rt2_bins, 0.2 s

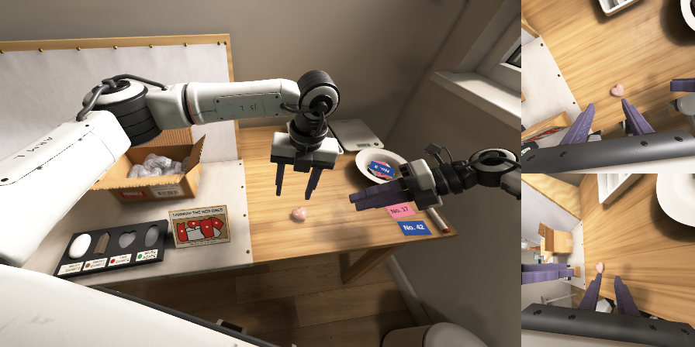R 499 -159 89, -8 76 -65, 4 -65 -76, 30. L 460 16 126, -1 2 -100, 11 -99 -2, 64. Base. Head 15 48. Camera 146 20 532, 65 17 -74, 26 -97 0

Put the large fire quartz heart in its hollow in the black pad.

0 128 127 129 131 126 131 203 134 112 102 128 128 128 128 128 128 128 128 128
